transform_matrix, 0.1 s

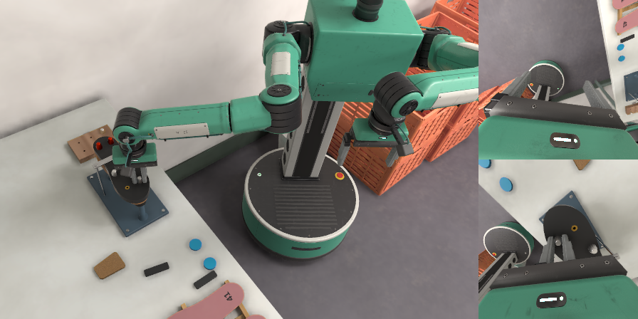R 476 -666 174, 1 0 -100, 14 -99 0, 16. L 570 -97 386, 0 0 -100, 0 -100 0, 110. Base. Camera 1189 -475 1125, -64 8 -77, 3 100 7
right matrix: 0.990 0.138 0.013 0.476 0.138 -0.990 0.004 -0.666 0.014 -0.002 -1.000 0.174; gripper: 0.016
left matrix: 1.000 0.001 -0.003 0.570 0.001 -1.000 0.002 -0.097 -0.003 -0.002 -1.000 0.386; gripper: 0.110
base: 0.000 0.000 0.000

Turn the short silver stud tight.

right matrix: 0.961 -0.277 0.001 0.474 -0.277 -0.961 0.000 -0.667 0.001 -0.001 -1.000 0.173; gripper: 0.009
left matrix: 1.000 0.001 -0.003 0.570 0.001 -1.000 0.003 -0.097 -0.003 -0.003 -1.000 0.386
